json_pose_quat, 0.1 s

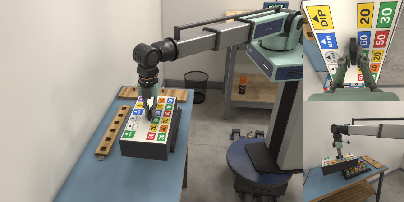R 720 470 1028, 0 0 -100, -97 22 0, 11. Base. Camera 709 1254 1588, 0 -84 -54, -100 3 -6
{"arm": {"position": [0.720, 0.470, 1.028], "rotation": [0.002, -0.623, 0.782, 0.001], "gripper": 0.011}, "base": [0.000, 0.000, 0.000]}

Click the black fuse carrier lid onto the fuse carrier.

{"arm": {"position": [0.703, 0.403, 1.034], "rotation": [0.001, -0.623, 0.783, 0.000], "gripper": 0.000}}
